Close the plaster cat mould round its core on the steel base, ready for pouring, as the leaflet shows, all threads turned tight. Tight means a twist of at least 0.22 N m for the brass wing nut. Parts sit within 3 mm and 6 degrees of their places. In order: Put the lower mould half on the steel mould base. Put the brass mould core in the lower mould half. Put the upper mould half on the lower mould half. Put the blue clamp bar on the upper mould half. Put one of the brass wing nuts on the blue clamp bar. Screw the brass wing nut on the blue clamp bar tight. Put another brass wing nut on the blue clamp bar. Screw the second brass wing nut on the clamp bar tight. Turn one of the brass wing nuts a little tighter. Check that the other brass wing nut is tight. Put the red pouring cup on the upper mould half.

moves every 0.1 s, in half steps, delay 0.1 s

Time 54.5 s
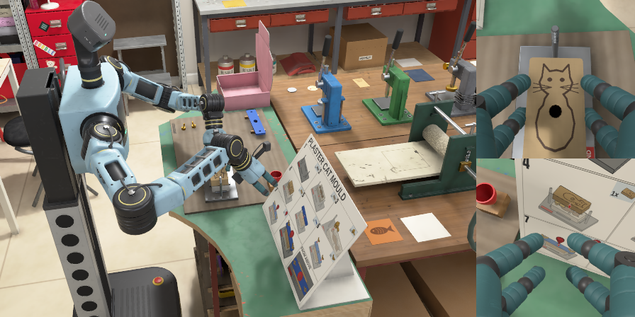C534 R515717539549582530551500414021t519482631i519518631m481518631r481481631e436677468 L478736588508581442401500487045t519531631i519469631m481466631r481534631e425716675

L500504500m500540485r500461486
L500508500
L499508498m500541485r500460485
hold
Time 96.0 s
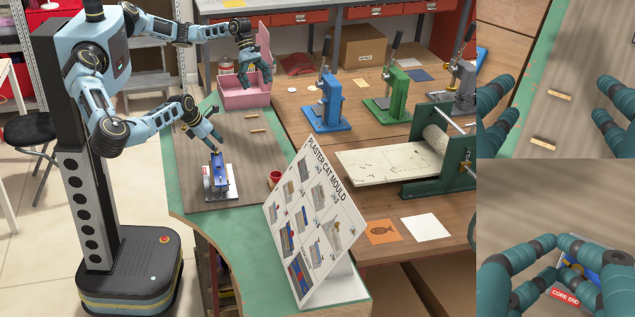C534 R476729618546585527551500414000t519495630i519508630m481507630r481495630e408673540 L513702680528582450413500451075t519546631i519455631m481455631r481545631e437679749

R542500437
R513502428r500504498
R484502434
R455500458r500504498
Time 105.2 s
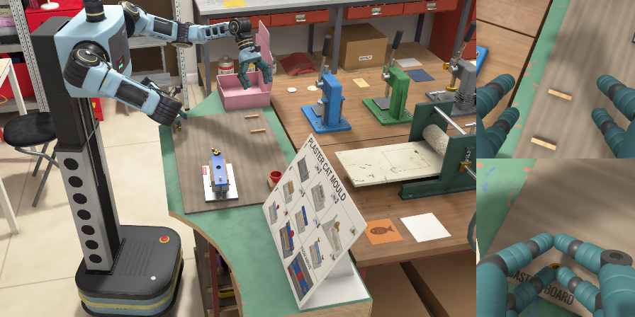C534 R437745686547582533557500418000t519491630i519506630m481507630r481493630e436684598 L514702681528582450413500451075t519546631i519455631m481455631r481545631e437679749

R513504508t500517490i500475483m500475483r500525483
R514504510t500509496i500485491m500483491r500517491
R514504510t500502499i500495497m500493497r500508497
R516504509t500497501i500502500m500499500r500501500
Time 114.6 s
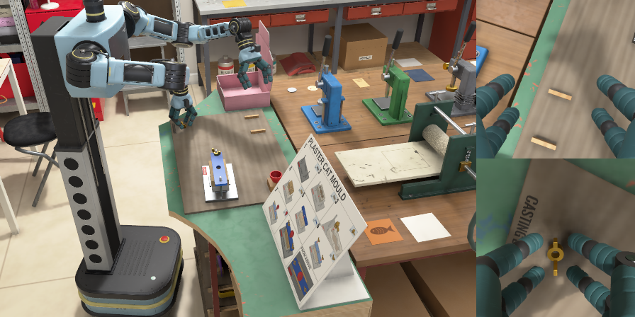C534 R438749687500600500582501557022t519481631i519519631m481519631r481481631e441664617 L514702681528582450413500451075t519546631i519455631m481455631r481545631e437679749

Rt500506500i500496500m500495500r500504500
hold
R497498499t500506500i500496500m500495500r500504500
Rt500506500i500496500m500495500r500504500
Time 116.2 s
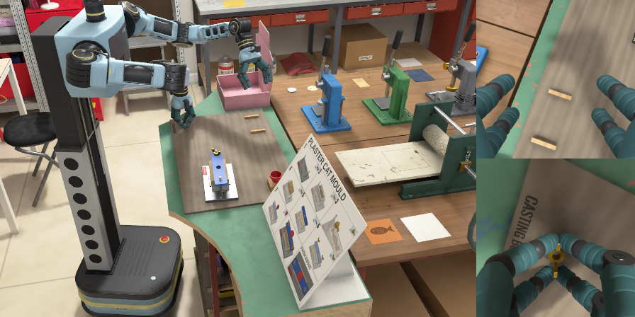C534 R439748687500600500582500557000t519496630i519509631m481506631r481493631e441664616 L514702681528582450413500451075t519546631i519455631m481455631r481545631e437679749

R496444498
R496454498
R498470497
hold
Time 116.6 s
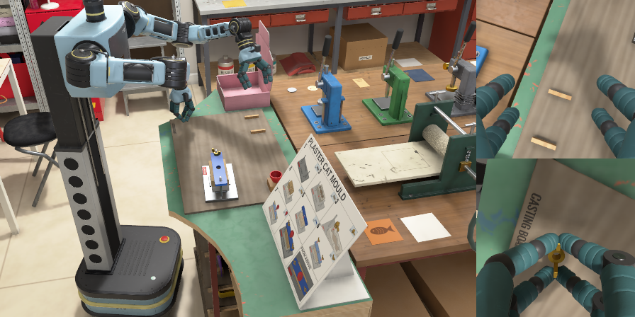C534 R438741687500600500582500557000t519496630i519509631m481506631r481493631e442661615 L514702681528582450413500451075t519546631i519455631m481455631r481545631e437679749

hold
hold
hold
R509490467500506500500
R521480435500514500500
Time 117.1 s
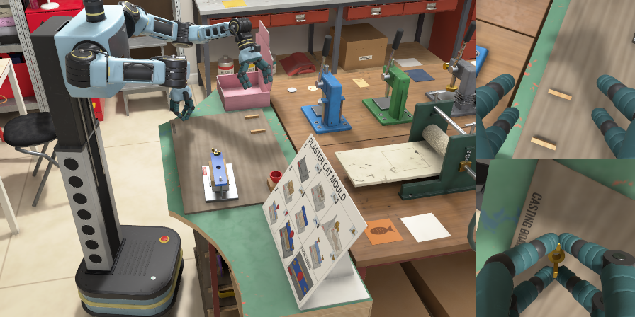C534 R438740687500600500582500557000t519496630i519509631m481506631r481493631e443660615 L514702681528582450413500451075t519546631i519455631m481455631r481545631e437679749

R536468393500522500500
R544462363500528500500
R549456345500532500500
R552452338499534498500
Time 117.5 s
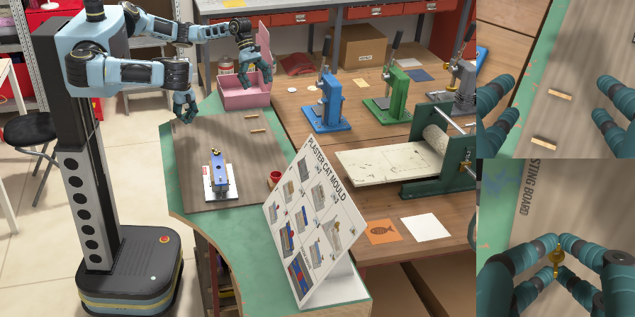C534 R445735669500600501589499545000t519496630i519509631m481506631r481493631e446655596 L514702681528582450413500451075t519546631i519455631m481455631r481545631e437679749

R552450336497536499500
R552450336498536501500
R554452335498536501500
R554452335498536501500
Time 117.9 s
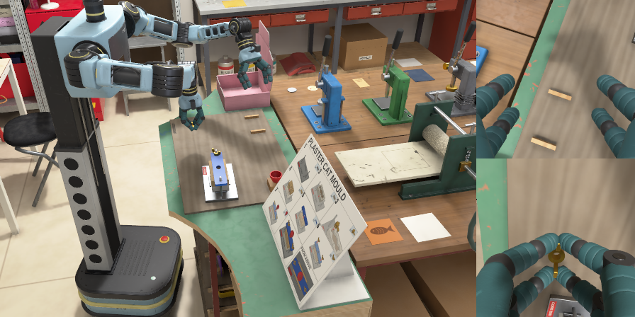C534 R453729647501600501595499530000t519496630i519509631m481506631r481493631e444649578 L514702681528582450413500451075t519546631i519455631m481455631r481545631e437679749

R554454335497536499500
R554460335497534499500
R554470335497534499500
R554480335498534501500t499524485m500464471
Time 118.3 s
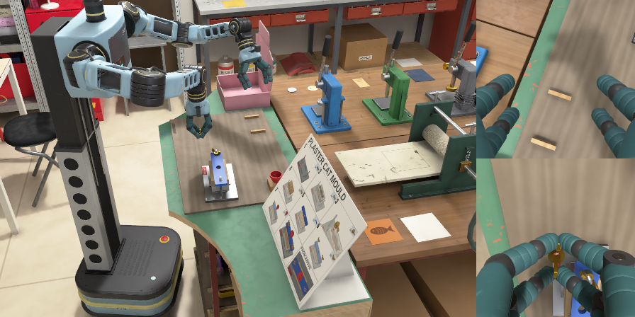C534 R462722622501600500599499512000t519496630i519509631m481506631r481493631e434645556 L514702680528582450413500451075t519546631i519455631m481455631r481545631e437679749

R553488333498536501500e423492427
R553494333498536501500
R554496332497536499500
R553498337497534499500
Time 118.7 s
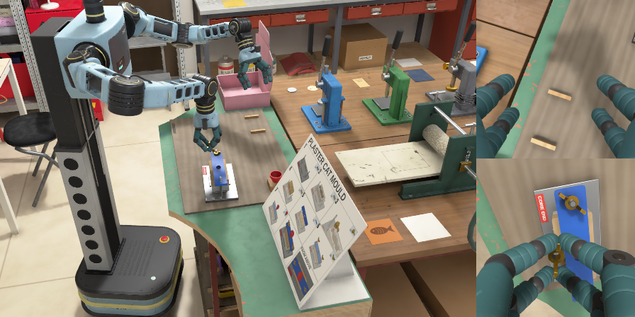C534 R471720597501600500600500493000t518496630i519509631m481506631r481493631e421644543 L514702680528582450413500451075t519546631i519455631m481455631r481545631e437680749

R546498352497532499500
R539500376497526499500
R526500414499518498500
hold
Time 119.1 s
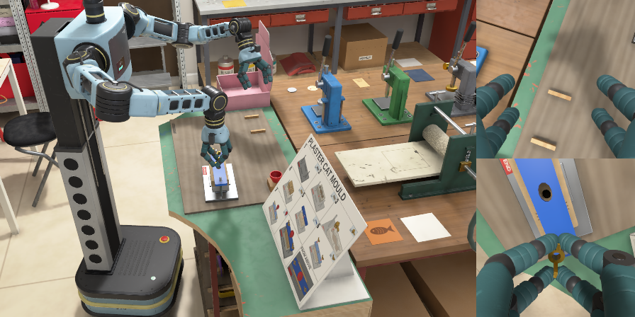C534 R478720575500600500597500477000t518496630i519509631m481506631r481493631e414645538 L514702680528582450413500451075t519546631i519455631m481455631r481545631e438680749

hold
hold
hold
R497498499497500499500
hold
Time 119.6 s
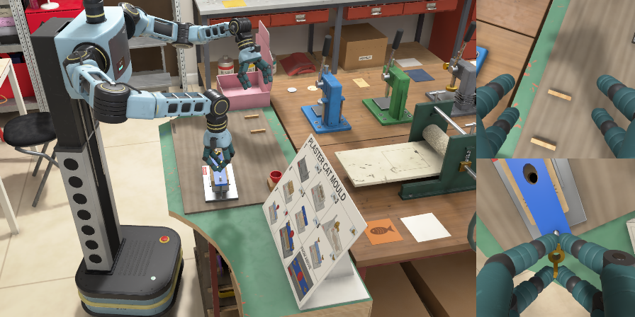C534 R480720571501600500597499475000t518496630i519509631m481506631r481493631e413645537 L514702680528582450413500451075t519546631i519455631m481455631r481545631e438680749

R498498501
hold
R499502503
R499508503500498500500
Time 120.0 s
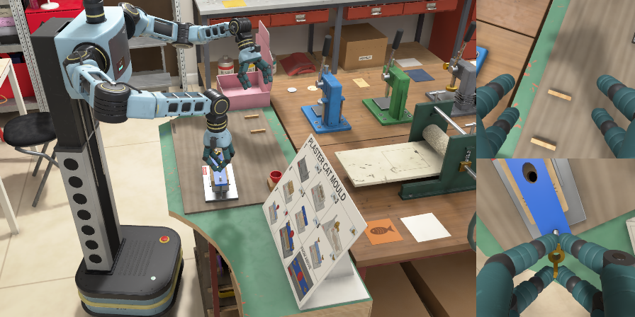C534 R480720571501600499597499475000t518496630i519509631m481506631r481493631e413645537 L514702680528582450413500451075t519546631i519455631m481455631r481545631e438680749

R499520503
R499528503502496499500
R499534503t500523486m500464470
R498532504
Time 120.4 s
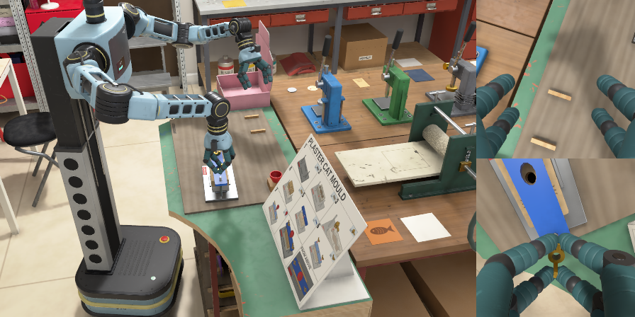C534 R480723571501600499597499476000t518496630i519509631m481506631r481493631e414646538 L514702680528582450413500451075t519546631i519455631m481455631r481545631e438680749

R498528501
R496522498
R496516498
R497510499
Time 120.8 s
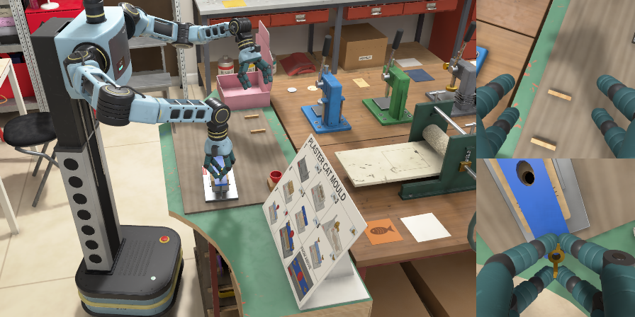C534 R480728571501600499597499477000t519496630i519509631m481506631r481492631e415648538 L514702680528582450413500451075t519546631i519455631m481455631r481545631e438680749

R497506499
hold
hold
hold
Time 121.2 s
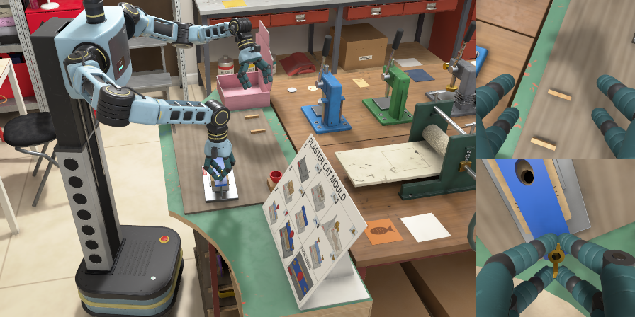C534 R480729571501600500597499477000t519496630i519509631m481506631r481492631e415648538 L514702680528582450413500451075t519546631i519455631m481455631r481545631e438680749

R497508499
R497516499
R498520501500504500500
R498516501500512500500
R498510501500548500500
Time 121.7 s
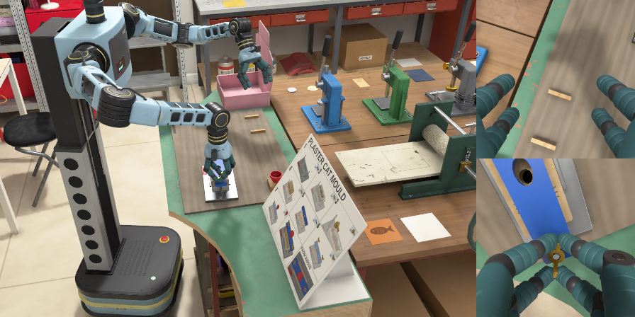C534 R480731571501600500597499476000t519496630i519509631m481506631r481492631e415649538 L514702680528582450413500451075t519546631i519455631m481455631r481545631e438680749

R500504500499590498500
R500502500500626500500e508498504
R500502500500638500500t500518490i500470481m500471479r500528482
R500502500500606500500t500506497i500489495m500489494r500510495
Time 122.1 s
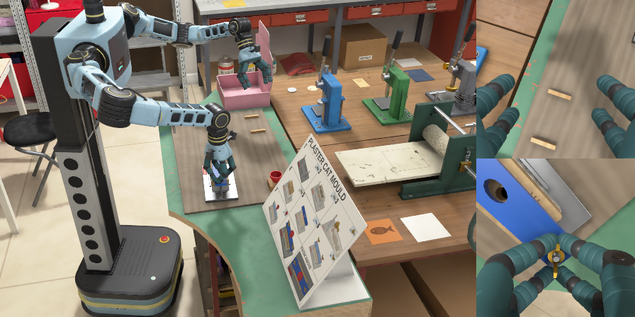C534 R480732571501600499577499436000t519496631i519509631m481506631r481492631e415649539 L513702681528582450413500451075t519546631i519455631m481455631r481545631e438680749

R500502500498564501500t500499500i500501500m500501500r500499500
Rt500497500i500503500m500503500r500497500
Rt500496500i500505500m500505500r500496500
R497502499500504500500t500491500i500509500m500509500r500491500
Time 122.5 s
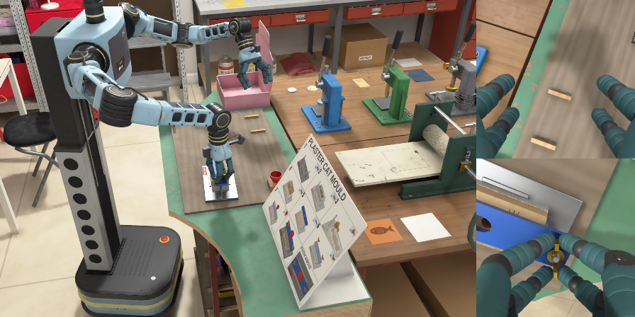C534 R480732571500600498548499412004t519491631i519512631m481509631r481489631e416649539 L514702680528582450413500451075t519546631i519455631m481455631r481545631e438680749

R497500499t500490500i500505500r500493500
Rt500494500i500502500m500504500r500497500
R497496502t500499500
R498482501501502497500
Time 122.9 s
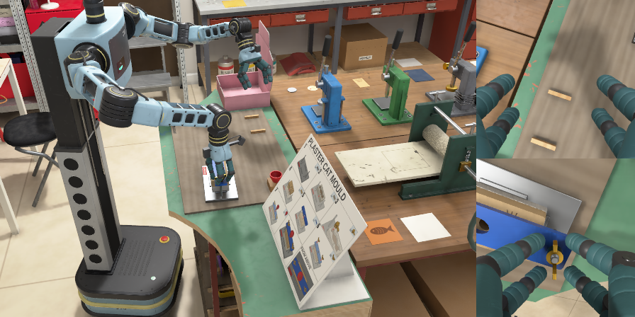C534 R480732571500600498548499412018t519483631i519517631m481516631r481483631e416649539 L514702680528582450413500451075t519546631i519455631m481455631r481545631e438680749

R499466503501504494500t500505500i500495500m500495500r500505500
R500460510509512482500t500505500
R498462518517520464500t500505500i500495500m500495500r500505500
R498470526523530448500t500505500i500495500m500495500r500505500
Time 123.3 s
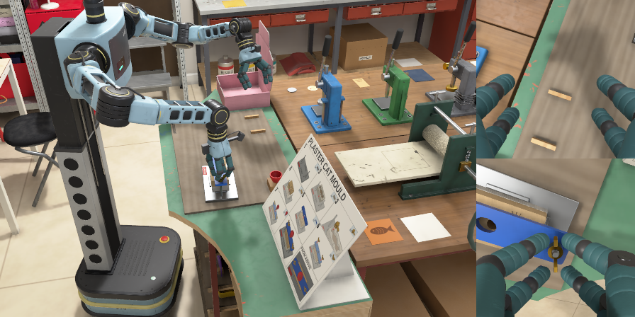C534 R481727572508600502543498410008t519488631i519512631m481512631r481488631e412648537 L514702680528582450413500451075t519546631i519455631m481455631r481545631e438680749

R499478530525536437500t500505500i500495500m500495500r500505500
R500486532525536434500t500505500i500495500m500495500r500505500
R500496532521534439500t500505500i500495500m500495500r500505500
R499512527515524455500t500504499i500494498m500494498r500506498
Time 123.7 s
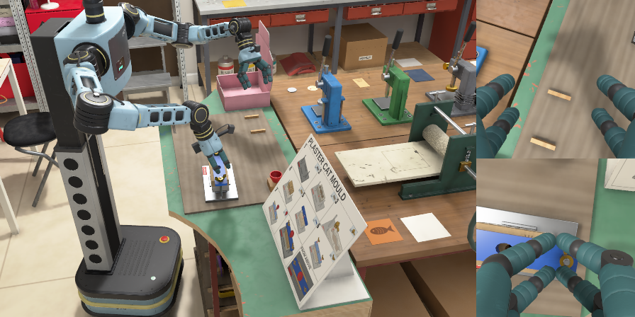C534 R482725576537593508527498404000t519493631i519508631m481507631r481492631e402649532 L513702680528582450413500451075t519546631i519455631m481455631r481545631e438680749

R501526519510514472500t500513493i500481490m500482490r500518490
R519526504t500508497i500488495m500488495r500512495
R537518487t500504499i500494498m500495498r500505498
R543508463t500503499i500495498
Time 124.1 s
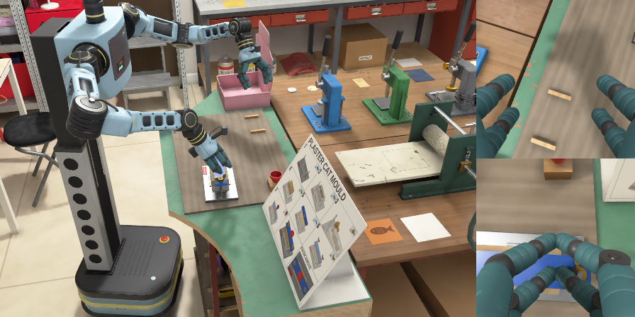C534 R484728578552585509518500402000t519495631i519507631m481506631r481494631e398652531 L514702680528582450413500451075t519546631i519455631m481455631r481545631e438680749

R534502443t500503498
R512500429m500497498
R488502426r500506497
R462502444
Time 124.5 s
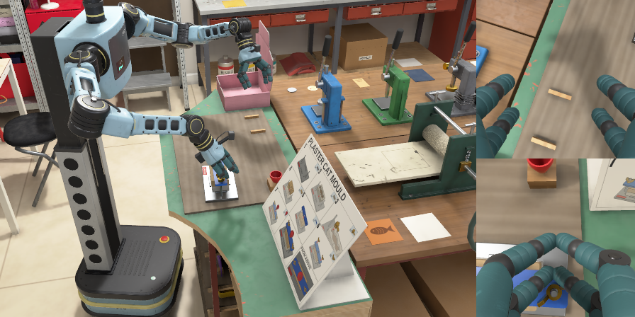C534 R488728570552585509518500402000t519494631i519507631m481505631r481492632e398652531 L514702681528582450413500451075t519546631i519455631m481455631r481545631e438680749

R443500474
R436498510500500500500t500503498i500495497
R444500538
R465502563
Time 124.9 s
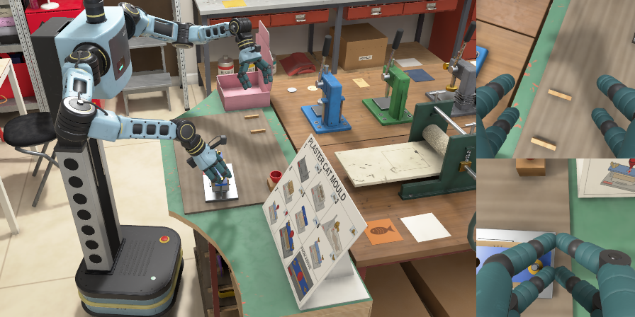C534 R481728566553584509518500402000t519494631i519507631m481506630r481494631e390652529 L514702680528582450413500451075t519546631i519455631m481455631r481545631e438680749

R492502573t500502499i500496498e544498508
R524500566
R544498547r500503499
R554500511m500496498
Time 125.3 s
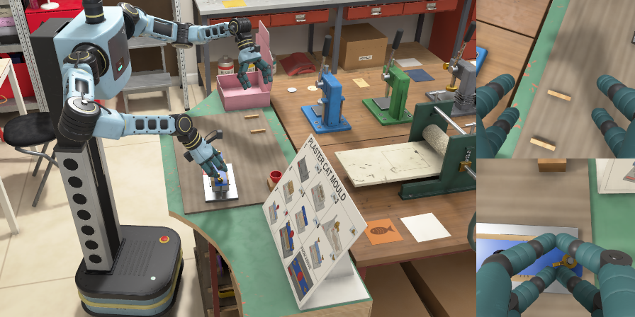C534 R480729576552585509518500402000t519494631i519507631m481507631r481494630e393652529 L514702680528582450413500451075t519546631i519455631m481455631r481545631e438680749

R556498479
R541498447r500504498
R522498429r500504498
R492502428
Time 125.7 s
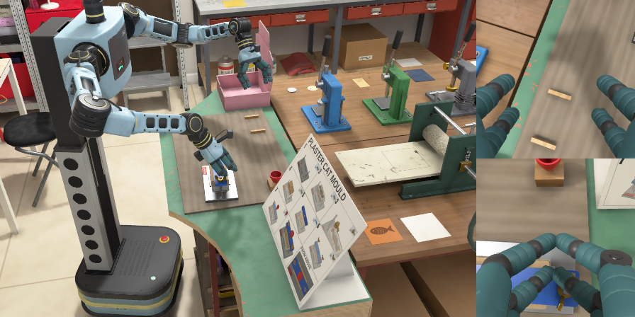C534 R488728574552585510518500402000t519494631i519507631m481503629r481491631e399651531 L514702681528582450413500451075t519546631i519455631m481455631r481545631e438680749

R465502439
R444500471
R435500504t500502499
R442500535i500497498
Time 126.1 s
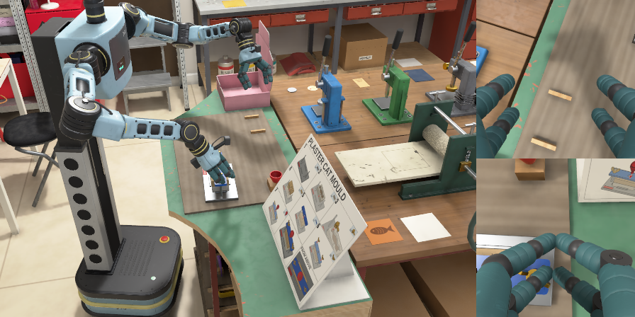C534 R484729566553584510518500402000t519494631i519507631m481504629r481490632e393651529 L514702680528582450413500451075t519546631i519455631m481455631r481545631e438680749

R457504558
R487502570
R519500570
R543498548r500502499
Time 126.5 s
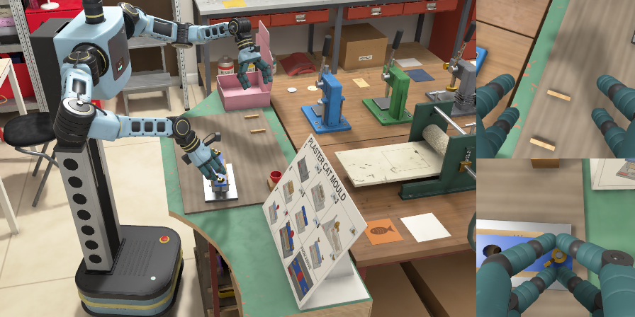C534 R478729573552585509518500402000t519494630i519507630m481507630r481495630e390652529 L513702680528582450413500451075t519546631i519455631m481455631r481545631e438680749

R558498521e562494516
R556498483m500496499
R547498451m500498499
R520500430r500504498
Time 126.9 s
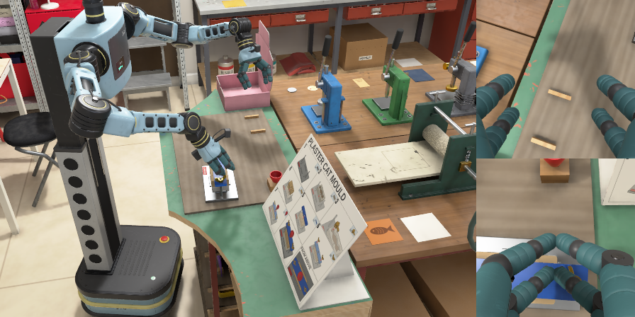C534 R486729576552585510518500402000t519494630i519507630m481504629r481492631e399652531 L514702681528582450413500451075t519546631i519455631m481455631r481545631e438680749

R497502425
R467504438r500505498
R447502461
R437500500
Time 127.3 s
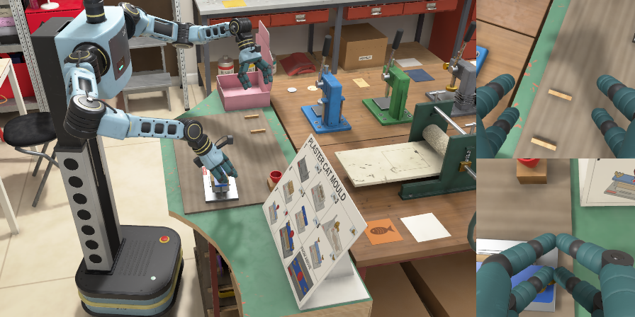C534 R487729566552585510518500402000t519494630i519507630m481505629r481490631e396651530 L514702680528582450413500451075t519546631i519455631m481455631r481545631e438680749

R439502532
R456504557
R481504571
R515500567
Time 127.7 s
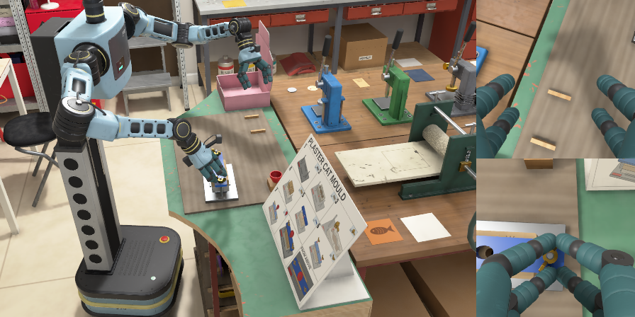C534 R478729570552585509518500402000t519494630i519507630m481507630r481495630e389652529 L513702680528582450413500451075t519546631i519455631m481455631r481545631e438680749

R541498552
R555498520
R558498489e544490511
R544498455
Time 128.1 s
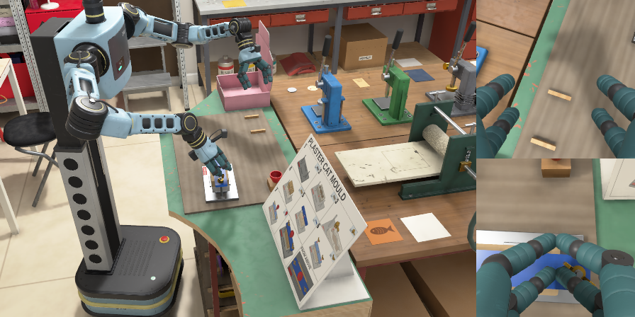C534 R484729577552585510518500402000t519494630i519507630m481506630r481493630e397652531 L514702680528582450413500451075t519546631i519455631m481455631r481545631e438680749

R527498433
R498500426
R472502434m500501501
R448502460m500501500
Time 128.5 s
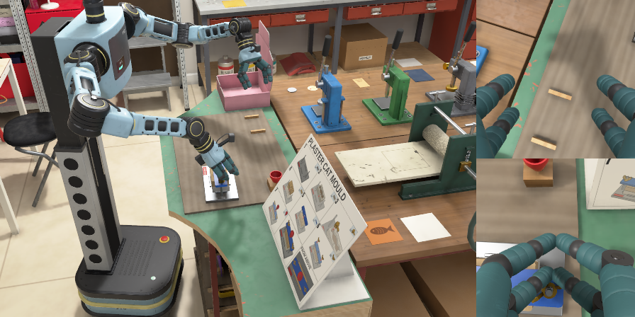C534 R488729569552585510518500402000t519494630i519507630m481504629r481491631e398651531 L514702681528582450413500451075t519546631i519455631m481455631r481545631e438680749

R438500494
R437502529
R452504554m500499500
R480502570m500497499
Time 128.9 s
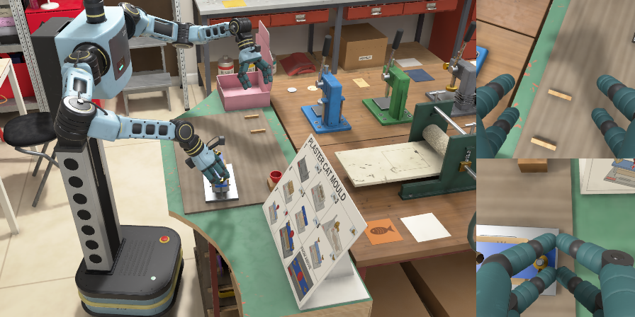C534 R480729567553585509518500402000t519494630i519507630m481507630r481495630e390651529 L514702680528582450413500451075t519546631i519455631m481455631r481545631e438680749

R510502571
R537498550
R549498525
R542498508
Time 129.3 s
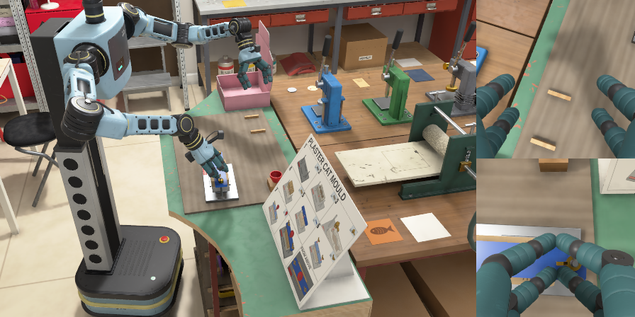C534 R481730576552585509518500402000t519494630i519507630m481508630r481494630e395652530 L514702680528582450413500451075t519546631i519455631m481455631r481545631e438680749

hold
hold
Rm500499500
hold
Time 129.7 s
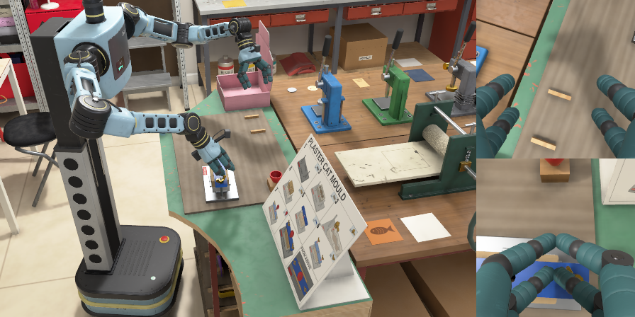C534 R485729577552585510518500402000t519494630i519507630m481504629r481492631e399652531 L513702680528582450413500451075t519546631i519455631m481455631r481545631e438680749

hold
R496486491497492517500
R491474484490484536500t500501499m500501500r500503498
R485460474484472557500t500497500i500501500m500505501r500499499e546464517 Le500500500
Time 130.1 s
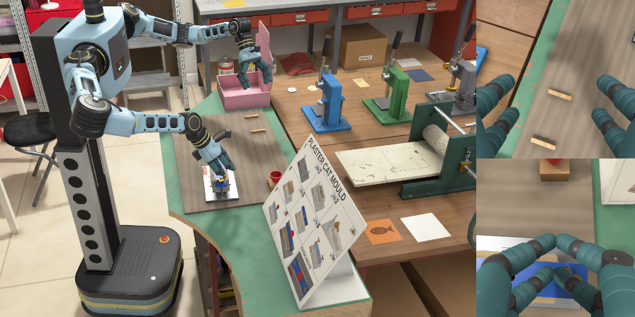C534 R485729576549587510520500402000t519494630i519507630m481504629r481492631e400652531 L514702680528582450413500451075t519546631i519455631m481455631r481545631e438680749

R479456473478464571500t500490501i500509501m500513502r500491501e568460529
R476466475478464574500t500486501i500514501m500516502r500486501e582464538
R477478484479468565500m500513501
R482490491486478546500i500507500m500507500r500494500
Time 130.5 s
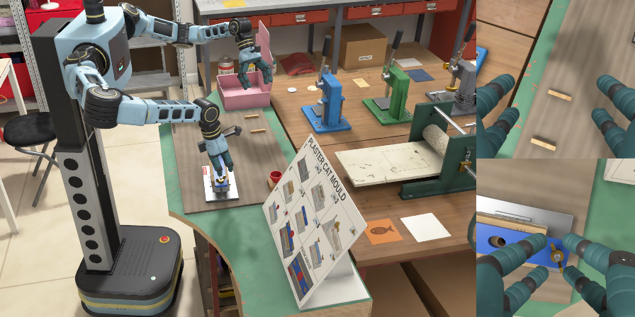C534 R482724571512599503538499407021t519481631i519518631m481519631r481481631e410646536 L514702680528582450413500451075t519546631i519455631m481455631r481545631e438680749

Rt500499500i500502500m500502500
R493498497496494512500m500499500
Rt500501500i500499500r500501500
hold
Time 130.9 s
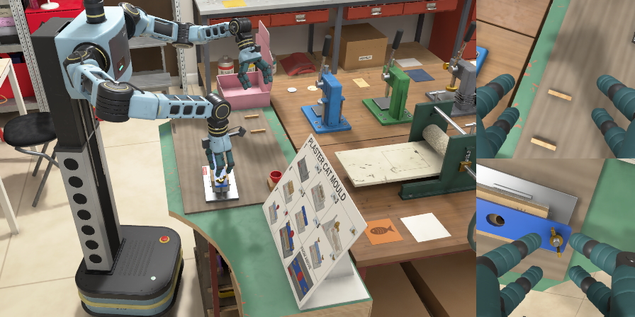C534 R480723571500600500543500410024t519480631i519520631m481521631r481479631e414645538 L514702680528582450413500451075t519546631i519455631m481455631r481545631e438680749

Rt500501500m500499500
R498500501500498500500r500501500
R497508499500484500500m500499500r500501500
R497518499500468500500t500501500i500499500m500499500r500502500
R497530499500462500500m500499500r500501500
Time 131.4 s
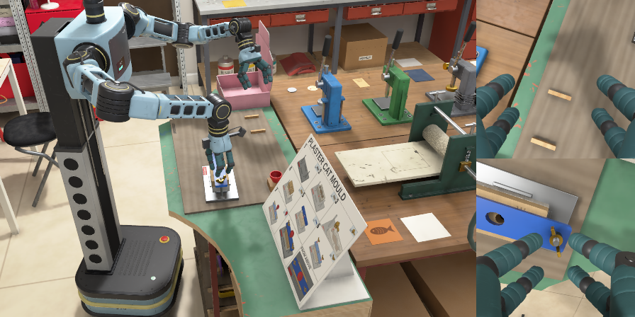C534 R480724571500600500545500411022t519481631i519519631m481520631r481480631e415645538 L514702680528582450413500451075t519546631i519455631m481455631r481545631e438680749

R497540499500464500500
R497542499500476500500
R497538499t500505500i500495500m500495500r500505500
R497524499
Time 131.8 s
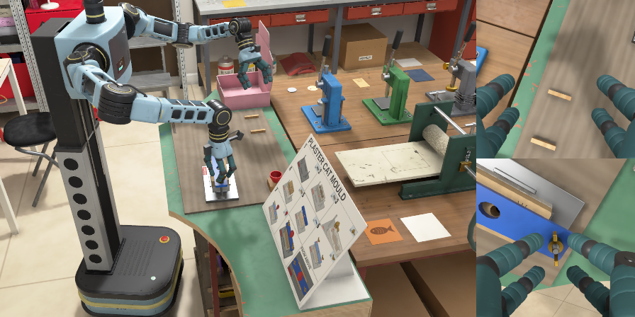C534 R480729570499600500561500420021t519482631i519519631m481519631r481481631e416647539 L514702680528582450413500451075t519546631i519455631m481455631r481545631e438680749

Rt500505500i500495500m500495500r500505500
Rt500505500i500495500m500495500r500505500
Rt500505500i500495500m500495500r500505500
Rt500505500i500495500m500495500r500505500
